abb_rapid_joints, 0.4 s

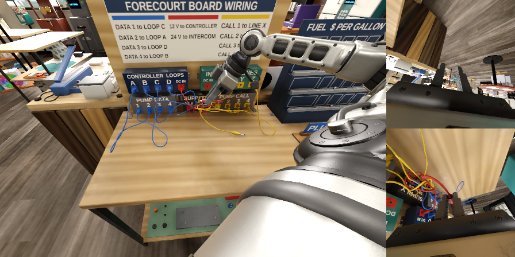R joints 42 96 -39 111 111 -64 -30, 406 -378 203, 37 36 -86, -70 71 0, 12. L joints 69 84 -55 129 68 -73 47, 445 329 242, 65 0 -76, 0 100 0, 27. Torso joints 444. Base. Head -40 43. Camera 104 -53 472, 56 -47 -68, -64 -77 0
T_ROB_R: MoveAbsJ [42.0,95.9,-38.5,111.1,110.5,-64.5,-30.5], vmax, fine, tool0;
T_ROB_R: g_MoveTo 12.1;
T_ROB_L: MoveAbsJ [68.5,83.6,-55.2,129.3,68.0,-73.4,46.8], vmax, fine, tool0;
T_ROB_L: g_MoveTo 26.7;
Set_torso [444.0];
Set_base [0.0,0.0,0.0];
Set_head [-39.9,43.0];

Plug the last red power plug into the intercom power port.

T_ROB_R: MoveAbsJ [41.1,98.1,-37.6,114.4,101.8,-58.4,-9.3], vmax, fine, tool0;
T_ROB_R: g_MoveTo 0.5;
Set_head [-39.8,43.0];
